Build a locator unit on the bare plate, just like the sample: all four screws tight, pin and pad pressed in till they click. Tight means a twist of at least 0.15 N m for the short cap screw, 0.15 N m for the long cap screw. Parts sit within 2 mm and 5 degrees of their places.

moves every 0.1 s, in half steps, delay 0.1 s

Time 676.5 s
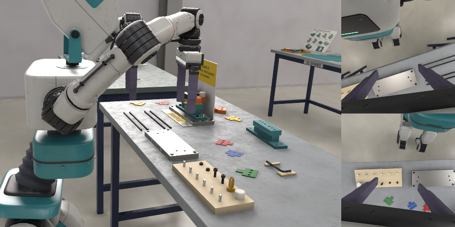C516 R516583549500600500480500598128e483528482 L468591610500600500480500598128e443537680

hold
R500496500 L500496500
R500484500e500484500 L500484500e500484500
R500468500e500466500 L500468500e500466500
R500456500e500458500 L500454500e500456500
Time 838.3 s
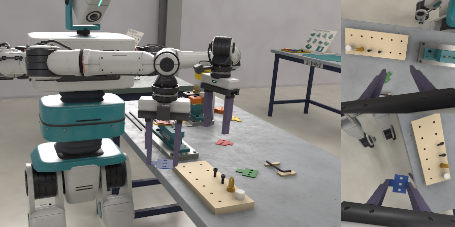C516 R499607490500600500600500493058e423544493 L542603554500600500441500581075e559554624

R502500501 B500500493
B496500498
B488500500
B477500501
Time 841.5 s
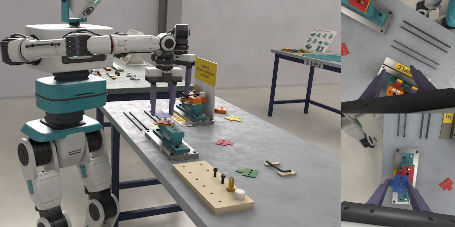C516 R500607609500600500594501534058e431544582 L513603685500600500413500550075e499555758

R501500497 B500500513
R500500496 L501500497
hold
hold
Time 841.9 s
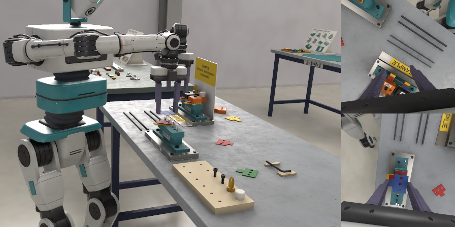C516 R502607612500600500593500537058e433544583 L513603689500600500412500547075e497555760

hold
R498510508
R495520512
R498520508
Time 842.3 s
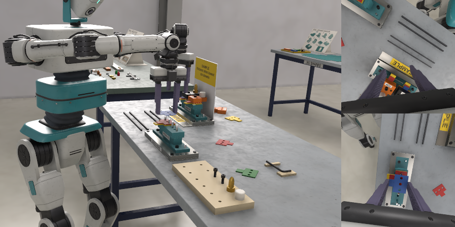C516 R501609613500600500593500537058e433545583 L513603689500600500412500547075e497555760

R499516503
R500516500
R500516500
R500510500
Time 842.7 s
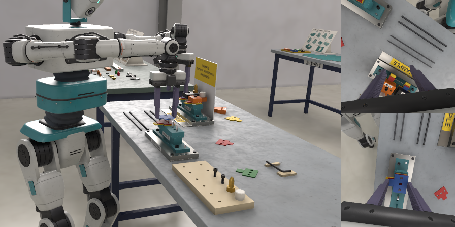C516 R501613614500600500593500537058e433547582 L513603689500600500412500547075e497555760

hold
hold
R500510500
R500518500
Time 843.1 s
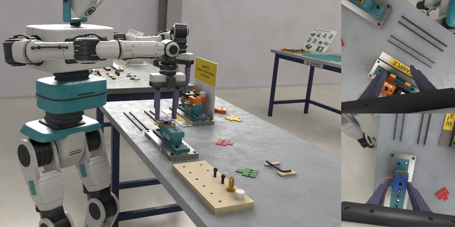C516 R501614614500600500593500537058e433547582 L513603689500600500412500547075e497555760

R500514500
hold
hold
R500500500500500500512 L525494484500488500523
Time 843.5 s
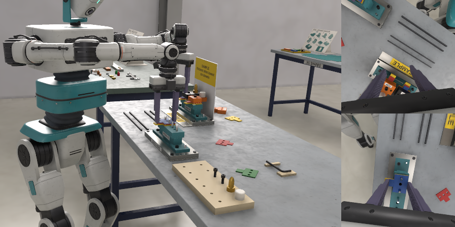C516 R501616614500600500593500537058e433548582 L513603689500600500412500547075e497555760

L553488464500472500500
L576490447502454499500
R500496500 L592494438502440499500
R497470499 L599498434502428499500
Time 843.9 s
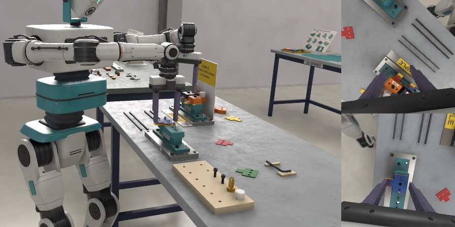C516 R501616614500600500593500537070e433548582 L526601680499600501402499521083e507549747

R489446492 L598500437504422498500e545470416
R455448472 L596500447504420498500e534474424
R419464453 L597498460501418497500e526482431
R402480442 L594500489501416497500
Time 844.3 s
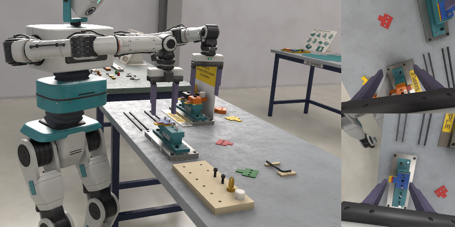C516 R494606610500600500593500537070e426542571 L547601667497600503407499462098e516544729

R398492439 L590500519502418499500
R397498440 L576500552502418499500
R397498440 L565500574502418499500
R396498439 L556500586502418499500
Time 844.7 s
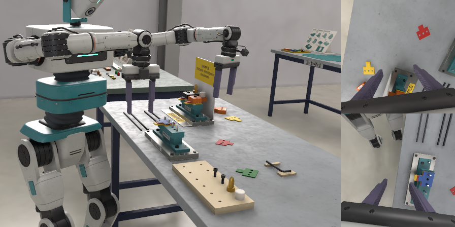C516 R472604597501600500593499537070e407541552 L566601673495600502448499414098e517544725

R396498439 L551502588503418501500
R396498439 L550508591501418502500
R396500439e388502459 L552520590501420502500
R394500440 L546550580501422502500
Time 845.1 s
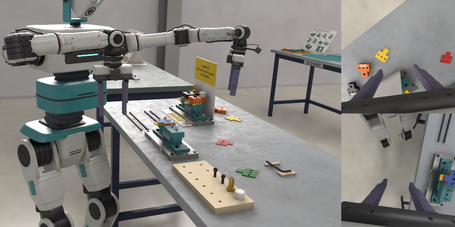C516 R449604583501600500593499537070e383542540 L577602693492600499510499400098e516546728

R396498439 L536578562500430500500
R398498439 L523588538502444499500
R402498442 L511582517502456499500
R410500449 L505568504500472500500
